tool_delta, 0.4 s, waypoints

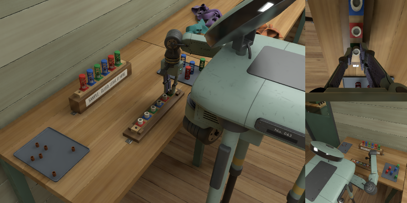R 91 819 1095, 0 100 0, -84 0 54, 18. Base. Camera 882, 1 63 77, 100 -1 0

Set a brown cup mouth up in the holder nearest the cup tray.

R500500500500500500513 B500500500
